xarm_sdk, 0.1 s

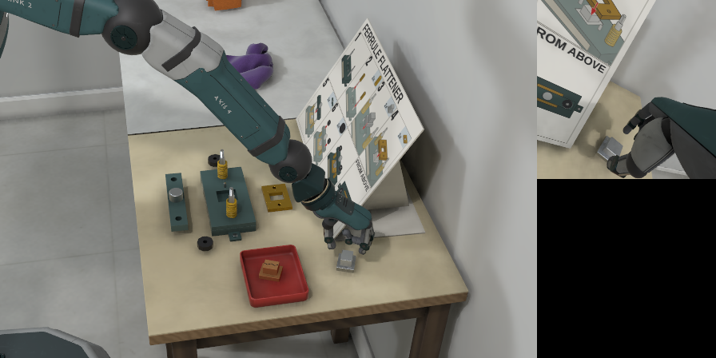R 752 -141 52, 2 6 -100, 95 -31 -1, 27, tips 15 18 125, 15 76 126, 6 44 74. Base. Camera 470 -1228 1129, 9 77 -64, 99 -10 2
arm.set_servo_cartesian([751.7, -140.9, 51.7, -179.7, -3.7, 72.0])
arm.set_gripper_position(236)
arm.move_thumb(15.0, 18.0, 124.7)
arm.move_index(15.1, 75.9, 125.6)
arm.move_middle(6.2, 43.5, 73.9)
base.move(0.0, 0.0, 0.0)

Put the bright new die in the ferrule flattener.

arm.set_servo_cartesian([751.7, -140.7, 51.8, -180.0, -3.5, 71.9])
arm.set_gripper_position(238)
arm.move_thumb(14.8, 18.2, 124.7)
arm.move_index(15.1, 76.5, 125.9)
arm.move_middle(6.6, 43.6, 74.2)
